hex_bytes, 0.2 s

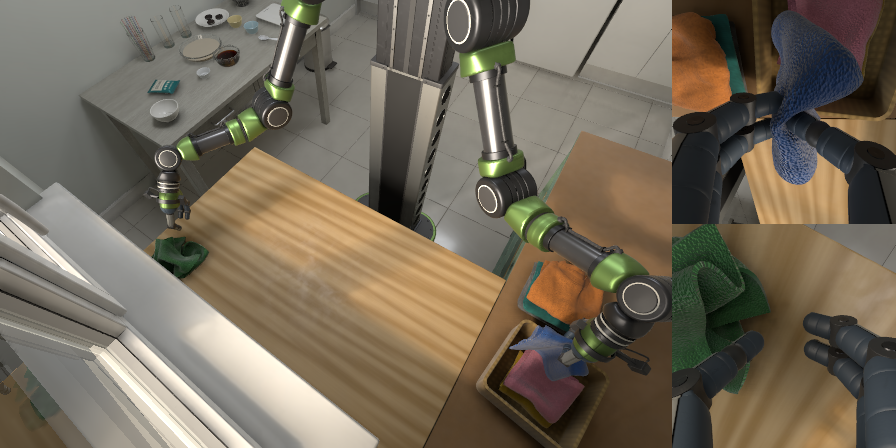R -590 957 629, -15 99 -7, 9 9 99, 30, tips 0 -24 146, 12 23 147, -12 23 147. L 445 795 171, 13 98 13, -72 19 -67, 2, tips 0 9 142, 12 -9 145, -12 -11 145. Base. Camera 1833, -6 85 53, 100 7 0

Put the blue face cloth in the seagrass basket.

7FD7FE7FD800800800C368008008008008008008008008008B379D80F81D7D67AFFFF800800800800800800800800800800800800
